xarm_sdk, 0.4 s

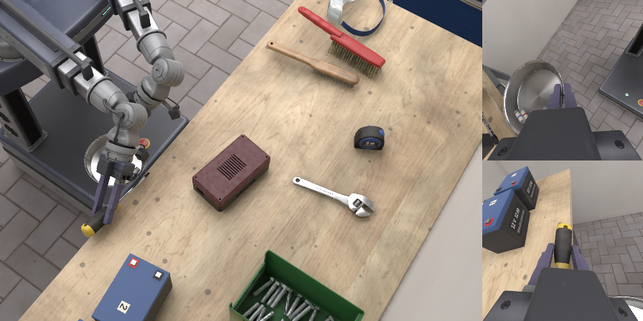R 553 -417 41, 21 -80 -57, -93 2 -37, 32. L 422 -225 3, -32 -60 -73, -64 71 -30, 6. Camera 1093 -711 1329, -25 41 -88, 83 56 3
right.set_servo_cartesian([553.3, -417.4, 41.1, -146.9, -47.5, -116.9])
right.set_gripper_position(345)
left.set_servo_cartesian([421.7, -225.4, 2.5, -157.3, -37.8, -152.4])
left.set_gripper_position(59)

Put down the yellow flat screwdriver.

right.set_servo_cartesian([612.3, -429.4, 53.6, -167.0, -58.2, -95.6])
right.set_gripper_position(5)
left.set_servo_cartesian([422.0, -225.3, 3.2, -156.8, -37.8, -152.7])
left.set_gripper_position(0)
